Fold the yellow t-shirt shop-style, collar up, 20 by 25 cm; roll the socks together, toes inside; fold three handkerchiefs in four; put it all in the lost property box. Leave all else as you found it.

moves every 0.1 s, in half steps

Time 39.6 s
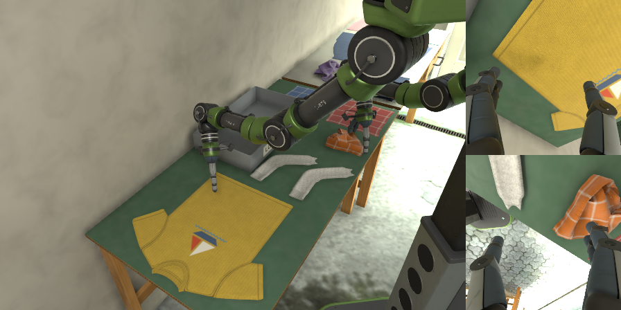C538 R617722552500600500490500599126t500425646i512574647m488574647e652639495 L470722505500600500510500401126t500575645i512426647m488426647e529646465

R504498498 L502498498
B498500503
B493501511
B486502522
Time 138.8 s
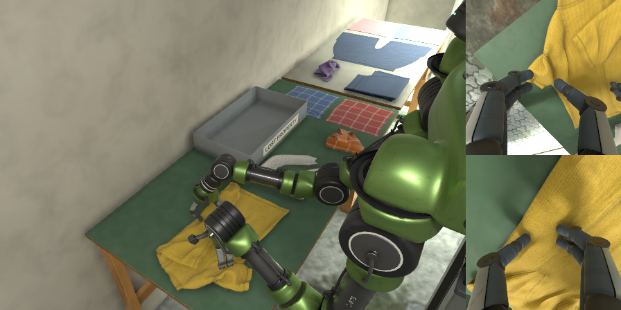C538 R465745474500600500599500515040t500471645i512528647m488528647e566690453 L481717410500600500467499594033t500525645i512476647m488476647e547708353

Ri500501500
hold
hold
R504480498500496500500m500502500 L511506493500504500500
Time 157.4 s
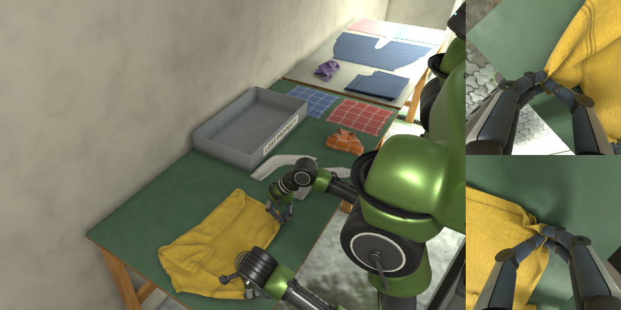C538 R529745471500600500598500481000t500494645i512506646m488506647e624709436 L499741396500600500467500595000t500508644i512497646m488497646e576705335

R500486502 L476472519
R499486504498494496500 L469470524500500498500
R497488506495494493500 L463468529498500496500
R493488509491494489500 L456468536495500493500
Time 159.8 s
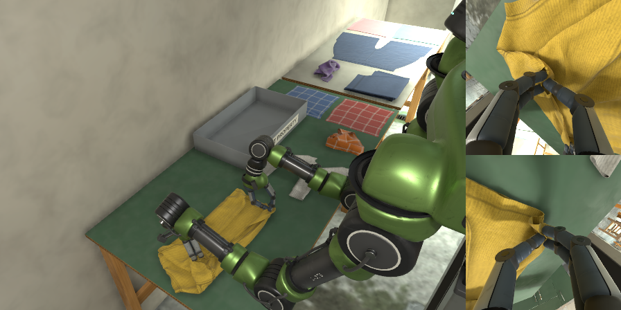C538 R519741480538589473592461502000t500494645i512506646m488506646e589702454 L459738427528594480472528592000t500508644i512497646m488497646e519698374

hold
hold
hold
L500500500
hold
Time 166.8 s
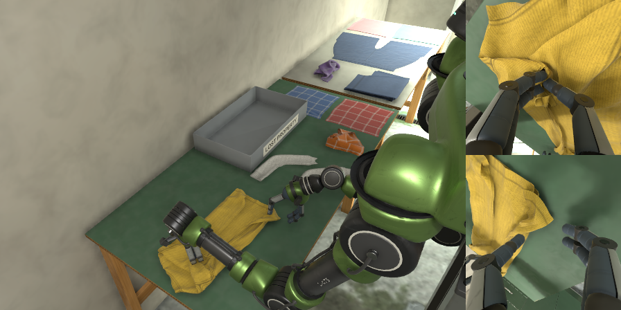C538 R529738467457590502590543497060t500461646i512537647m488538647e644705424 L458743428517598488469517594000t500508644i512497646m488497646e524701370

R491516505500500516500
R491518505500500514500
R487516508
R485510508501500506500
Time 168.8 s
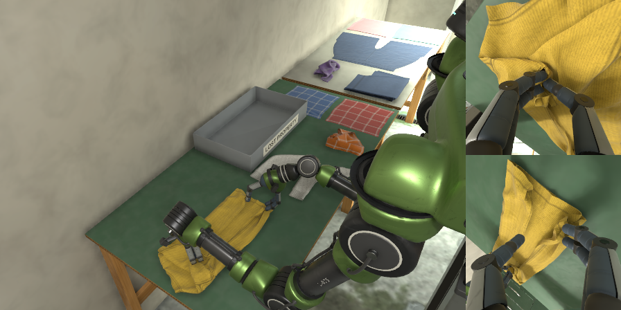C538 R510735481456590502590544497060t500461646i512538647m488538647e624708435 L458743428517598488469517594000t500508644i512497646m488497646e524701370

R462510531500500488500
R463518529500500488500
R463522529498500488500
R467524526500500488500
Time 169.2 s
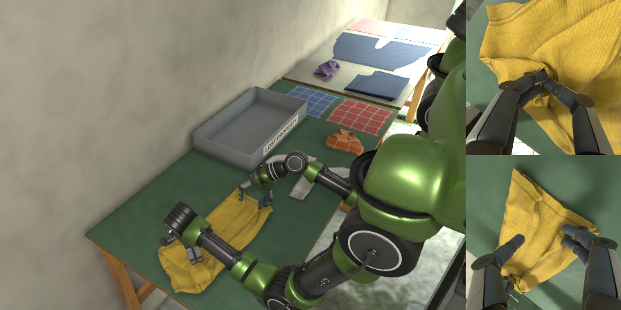C538 R505738485462592501592538497060t500461646i512538647m488538647e615708440 L458743428517598488469517594000t500508644i512497646m488497646e524701370

R471520522501500490500
R478516517
R484510514
R489506511
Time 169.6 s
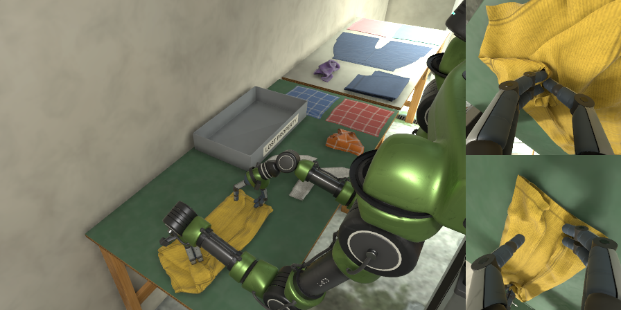C538 R500741489466594501594534497060t500461646i512538647m488538647e610708444 L458743428517598488469517594000t500508644i512497646m488497646e524701370

R493500507500500498500
R497492504499500490500
R500478502500500484500
R502464502500502482500
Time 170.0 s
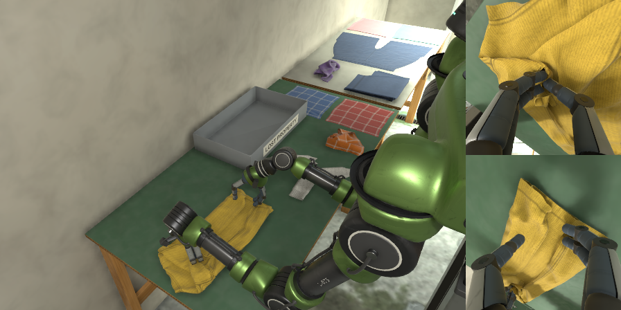C538 R499740490471596501596529497060t500461646i512538647m488538647e607707445 L458743428517598488469517594000t500508644i512497646m488497646e524701370

R504450501499502480500
R504436501499500480500
R506442499500500482500
R504458499
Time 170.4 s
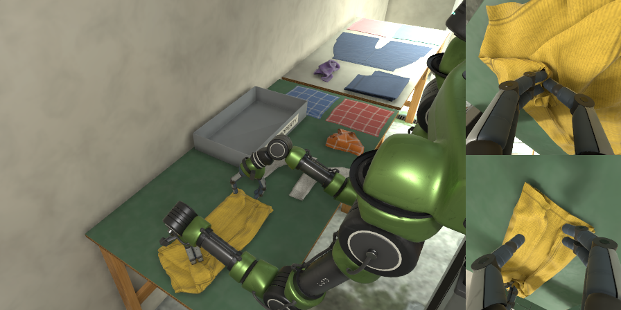C538 R500731490481598501598519496060t500461646i512538647m488538647e601706448 L458743428517598488469517594000t500508644i512497646m488497646e524701370

hold
hold
hold
hold
R502500498500502498500t500492500i500509500m500508500 L500500502t500478487i500516490m500516491
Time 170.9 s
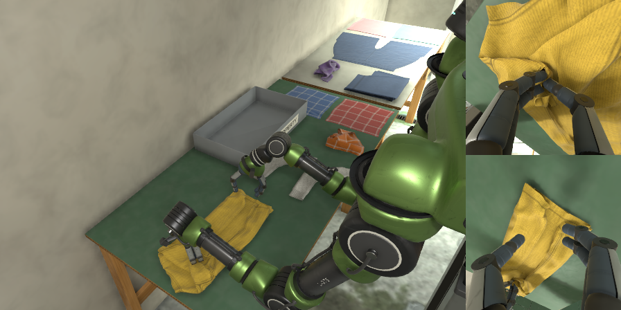C538 R500729490483598501598517496060t500461646i512538647m488538647e599705449 L458743428517598488469517594000t500508644i512497646m488497646e524701370

R501502496499502496500t500483500i500517500m500517500 L499500504t500503499i500491500m500491500
R503502496499504494500t500481500i500519500m500519500 L497500504502500502500t500534503i500466503m500466503
R503504496499504494500 L497500504t500543502i500458502m500458502
R503504496499504494500 L497498504502500504500t500545501i500462501m500461501
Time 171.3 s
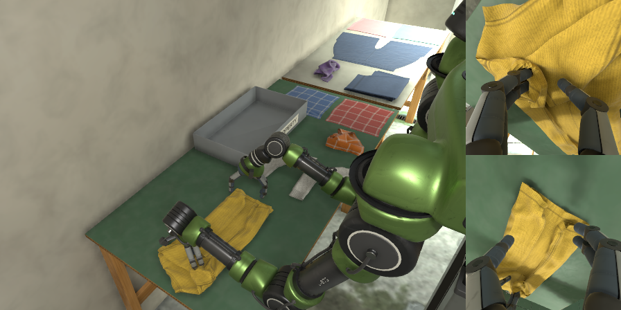C538 R501730489486599501599514494097t500442646i512556647m488557647e598705449 L457743429516598488469516594056t500539647i512466649m488466649e524701370

R503504496499504494500 L499498504502500504500t500525498i500473498m500473498
R503504496501504494500 L499498504t500514498m500486498
R504504498501506494500 L498496502502500504500t500507498i500493498
R503506496499506492500 L496486502503498506500m500498499
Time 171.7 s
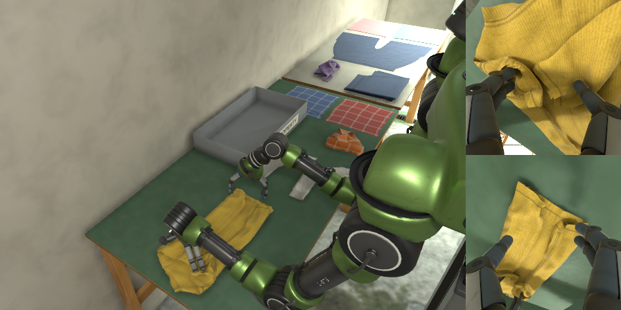C538 R501731489489599501599511491099t500441646i512557647m488558647e598705449 L456743430514598490469514594094t500558645i512448647m488447647e524701370

R501506496499508490500 L496474501505496507500t500497501i500501500m500502500
R501508496498508488500 L498458500505494507500t500490501i500504500m500505500
R502508498498508488500 L498448500505494507500t500487501i500507500m500507500
R504510498498508488500 L498446500505494509500
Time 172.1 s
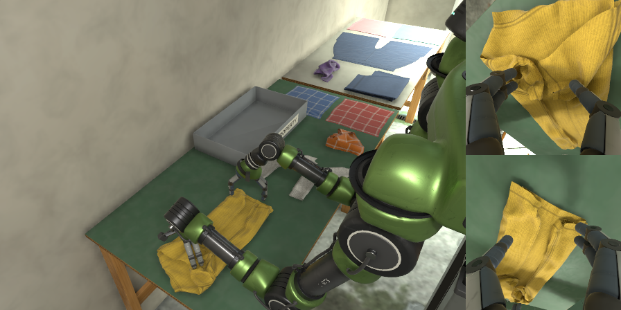C538 R501732488495600500599505487099t500441646i512557647m488558647e595704450 L456738430511599492466511593083t500551646i512451647m488451647e525701370

R504510498499508490500 L498454498505494509500t500503500i500496500m500496500
R502508498499506492500 L497470494505492507500
R502506498499506496500 L496484488503488506500
R504506498 L491494481502486504500
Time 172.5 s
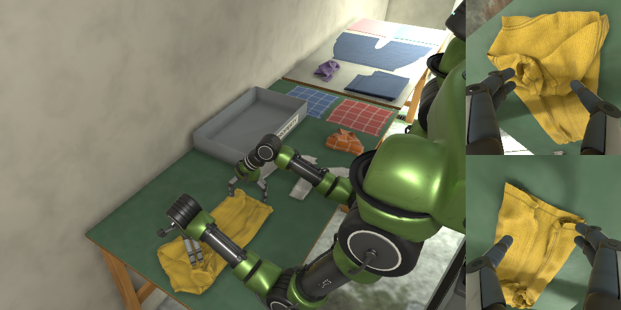C538 R501734488500600500599500484099t500441646i512557647m488558647e594704450 L455732430507600495461507592088t500553646i512448647m488448647e526702369

R504506498500504500500 L488498473502484504500
R504506498500504500500 L485498466503484506500
R502506498 L483498462503484506500
R502506500500504500500 L481498460503484506500
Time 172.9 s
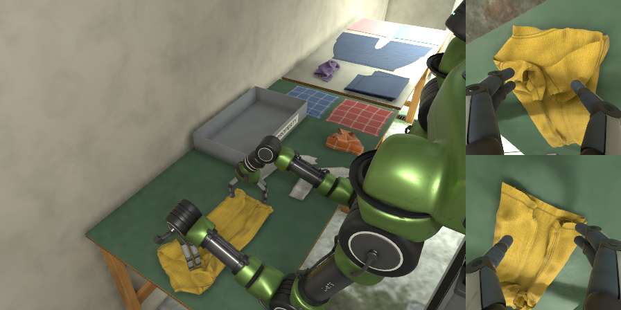C538 R502735488500600500598500481099t500441646i512557647m488558647e594704450 L452732424504600498452504588090t500554646i512447647m488447647e527703366

R502506500500504500500 L481500460502484504500
R502504500500504500500 L481500462502484504500
R502506498500504500500 L483498464501486506500
R504506498502504500500 L486498470501486506500
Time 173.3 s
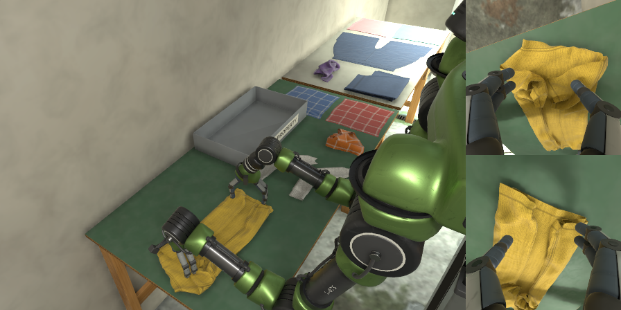C538 R502736488500600500598500479099t500441646i512557647m488558647e594704449 L449732418502600499445502583090t500554646i512447647m488447647e528704364

R504508499502504500500 L491500475501486506500
R504510499 L493504481502488504500
R502514500 L496510486
R502518500 L499520490500496500500
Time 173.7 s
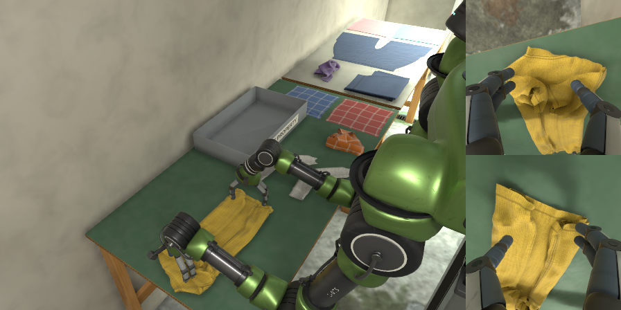C538 R502738488500600500597500478099t500441646i512557647m488558647e595704449 L447733415500600500440500580090t500554646i512447647m488447647e530704362

R502522500 L499530494
R502526500 L499540494
R502528500 L499548494
R502530500 L501556494500498500500
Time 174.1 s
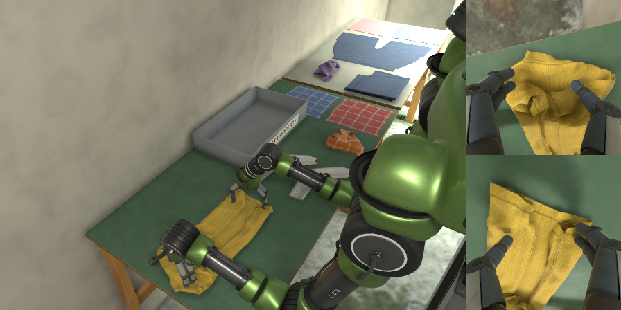C538 R502742488500600500597500477099t500441646i512557647m488558647e596705448 L447739415500600500439500580090t500554646i512447647m488447647e531705361

R502530500 L501556496
R504522503 L502540498
R507510509 L502522500
R512504515 L502506500500500502500
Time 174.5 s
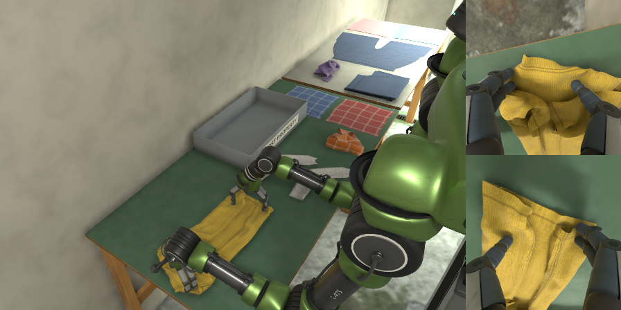C538 R502745488500600500597500477100t500441646i512558647m488558647e596705448 L447746414501600500439500579090t500554646i512447647m488447647e532705360

R514504516
R514502516
R512502517
R512502517
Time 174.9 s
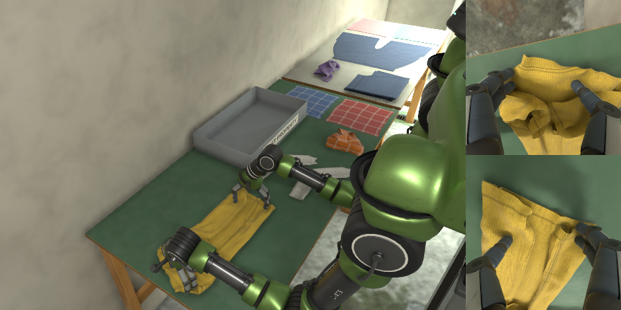C538 R504746491500600500597500477100t500441646i512558647m488558647e597705449 L447746414500600500439500579090t500554646i512447647m488447646e533705360

R512502517
R514502516
R514502516 Lt500501500
R514502516
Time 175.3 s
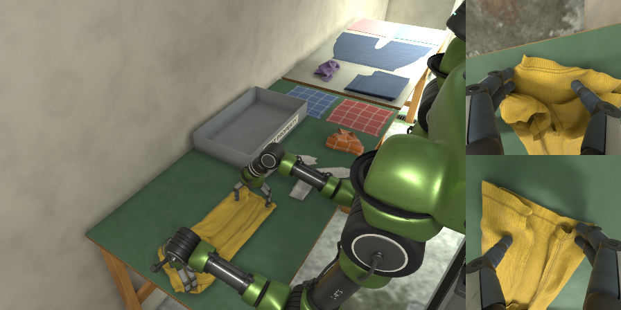C538 R506746494500600500597500477100t500441645i512558647m488558647e598705449 L447746414500600500439500579090t500554646i512447647m488447646e533705360

R512502517i500500499
R512502517
R512502517
Ri500501500
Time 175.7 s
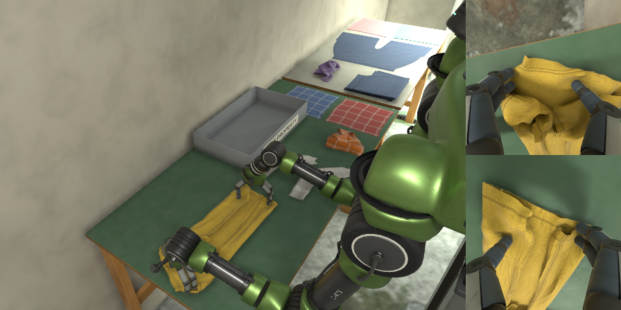C538 R507746496500600500597500477100t500441645i512558646m488558647e598705450 L447746414500600500439500579091t500555646i512447647m488447646e533705360

R507502507
Ri500500501
hold
hold
Lt500499500
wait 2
R504488501t500501500 L502486500
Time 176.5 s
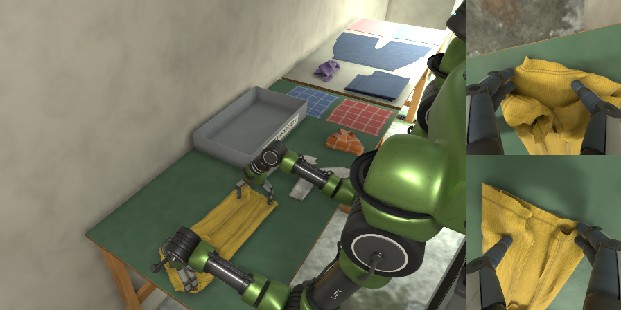C538 R508746497500600500597500477100t500441645i512558647m488558647e598705450 L447746414500600500439500579090t500554645i512447647m488447646e533705360

R504474501 L502470498
R502460500500498502500 L500456498500502500500m500500501
R502452498 L499450496
R499450496 L499448496500502500500m500501500
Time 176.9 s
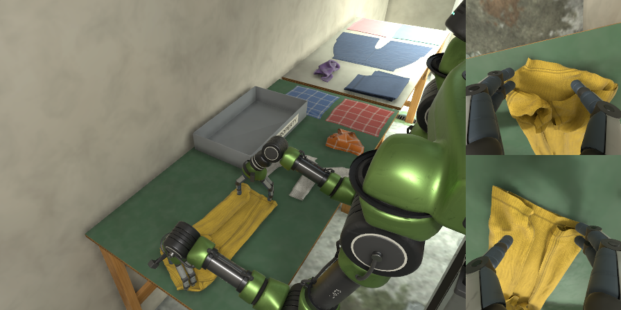C538 R508740497500600500598500478100t500441645i512558647m488558647e598705450 L446740414500600500439500579090t500554646i512447647m488447647e532705361

R499450494500496500500 L499450496500504500500
R497452492500490500500 L498452496500510500500m500500499
R496452488500482500500 L496452497500516500500
R493452481500476500500 L492452497500522500500
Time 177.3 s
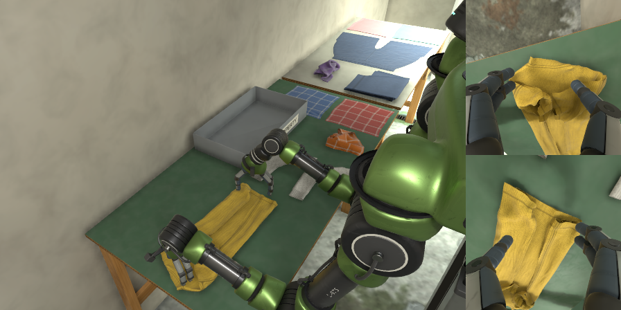C538 R507732495500600500599500484100t500441645i512558647m488558647e596704451 L446732413500600500444500583090t500554646i512447647m488447646e529704361

R489450475500474500500 L488452498500524500500
R484450468500472500500 L481452496500526500500
R481450460500472500500 L477454497500524500500
R478452452500472500500 L473454497500524500500
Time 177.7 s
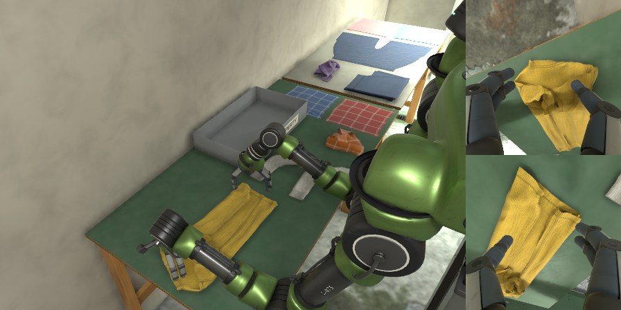C538 R504724490500600501600500500100t500441645i512558647m488558647e593703452 L443725413500600500456500590090t500554646i512447647m488447646e524702363

R473452447500472500500 L470454500500524500500
R470450441500472500500 L466454500500526500500
R465450436498472498500 L462454499500526500500
R463450430498474500500 L458454499500524500500
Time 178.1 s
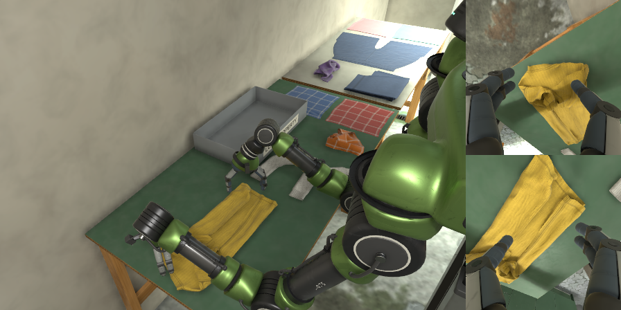C538 R499717481500600500599500515100t500441645i512558647m488558647e587701452 L437718413500600500469500595090t500554646i512447647m488447646e516698365

R462450426498474500500 L456456500500524500500
R459450421500474500500 L454456500502524500500
R460452423500474500500 L456458500502524500500
R470466441500480500500 L467470498
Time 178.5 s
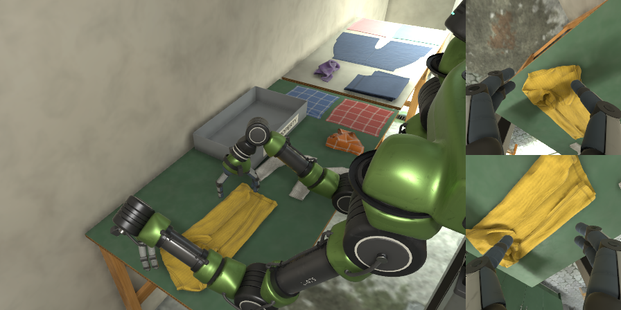C538 R492709468500600501596500529100t500441645i512558647m488558647e580699451 L429711413500600500482500598090t500554646i512447647m488447646e506693367

R484480468 L484482500500510500500
hold
hold
hold
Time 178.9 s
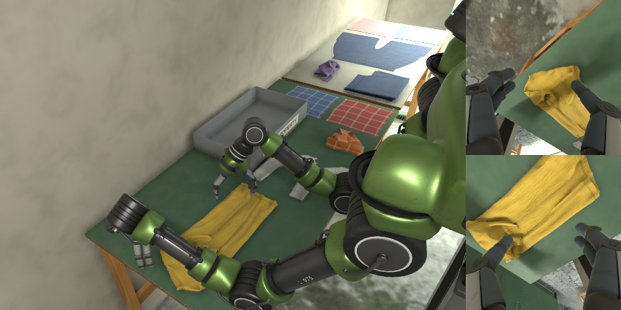C538 R490707466500600500595500532100t500441645i512558647m488558647e577697450 L427710413500600500485500599090t500554646i512447647m488447646e503691368

hold
hold
R499510504500504500500 L507508521500498500500t500496500i500504500m500505500
R495520507500508500500 L510518543t500488500i500512500m500513500
R491530509500512500500 L514528561500496500500t500488500
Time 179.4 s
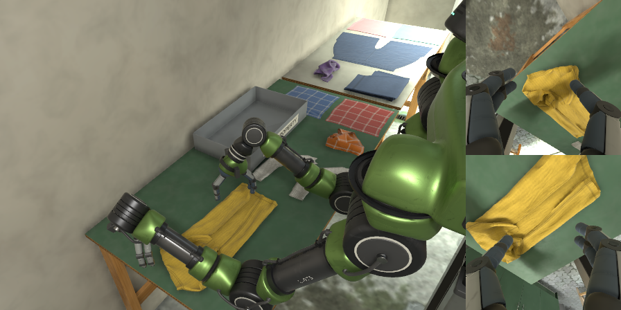C538 R490709466500600500595500531100t500441645i512558647m488558647e578698450 L428711416500600500484500599082t500550646i512451647m488451646e504691369

R489534509500514500500 L514530565t500488500i500512500m500513500
R489536509500514500500 L514530563500494502500t500488500i500512500m500512500
R491536509500514500500 L514532559t500488500i500512500m500512500
R493538507500512500500 L513532555500494502500t500488500i500512500m500512500
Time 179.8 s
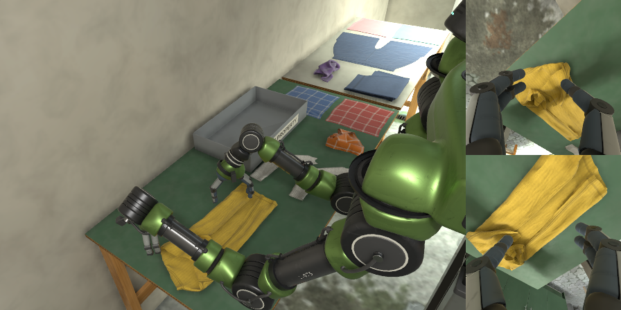C538 R488714468501600500597499523100t500441645i512558647m488558647e579698450 L430716426500600500482500598052t500535646i512465647m488466646e506691373

R493538507500512502500 L513534551t500499500i500501500m500501500
R495540505500514502500 L512534549500496500500t500491498i500507499m500507499
R495540507500514502500 L512534543500496500500t500496500i500504500m500503500
R495540505500514500500 L511534539500496500500t500495500i500505500m500504500
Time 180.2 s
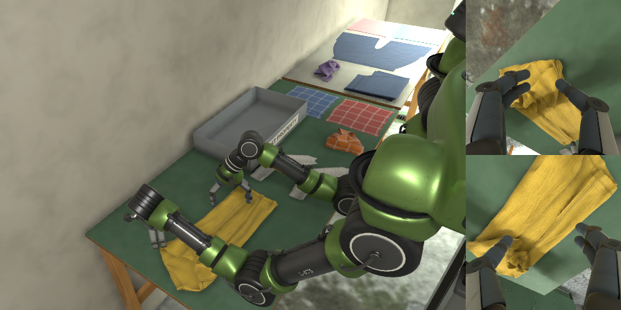C538 R486721469500600500599500516100t500441645i512558647m488558647e580699449 L431722434500600500479500598037t500526645i512472646m488473646e507691376

R497540504500512500500 L510534533500496500500t500497500i500503500m500503500
R498540502500512500500 L510536529500496500500t500485495i500512497m500512497
R500542502500512500500 L509536525500496502500t500497499i500503499m500502500
R500544500500512502500 L509538519t500503501i500500501m500499501
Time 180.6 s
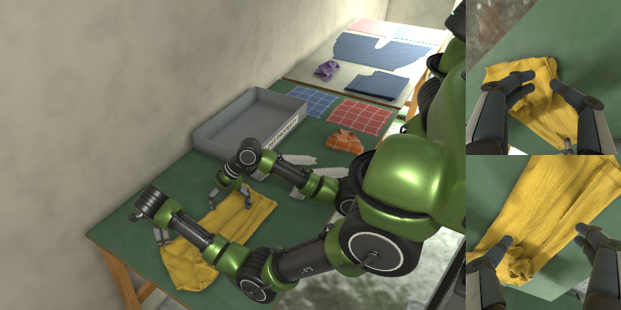C538 R486728470500600500600500509100t500441645i512558647m488558647e582700448 L433728439501600499477501597020t500517643i512480645m488481645e508691377

R502544500 L508538517
R502544500500506502500 L508538513502498500500i500497501
R502546500500504500500 L508540513
R502548500500506500500 L507540511
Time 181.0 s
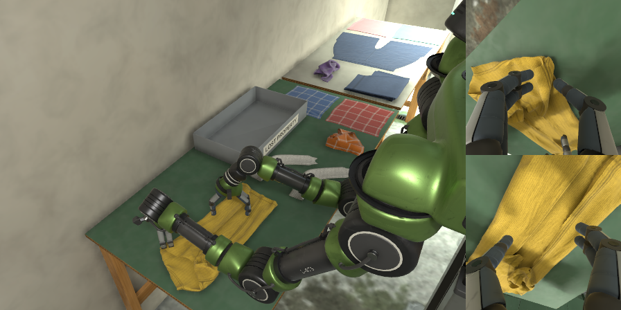C538 R485735470500600500600500505100t500441645i512558647m488558647e584701448 L434734442500600500476500597031t500525645i512476647m488476647e510692378

R502550500 L507542509
R502550500500504500500 L507542505
R502548500500504500500 L504542503
R502534500 L504530501
